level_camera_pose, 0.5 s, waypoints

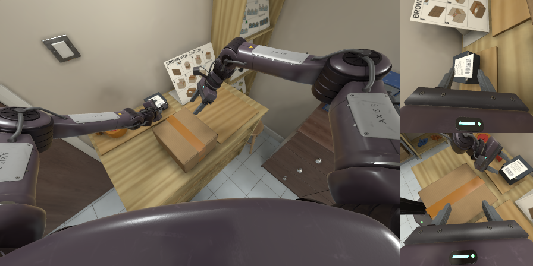R -26 452 457, -57 81 -13, -22 0 97, 75. L -255 581 583, -2 50 87, 37 81 -46, 55. Base. Head -6 56. Camera 1514, 0 83 55, 100 0 0
R494613364443581487478500597075 L436645396498550587537581454055 B500500500 E500500

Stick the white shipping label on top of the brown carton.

R493613364 L436651408498550587537581455055 E499500
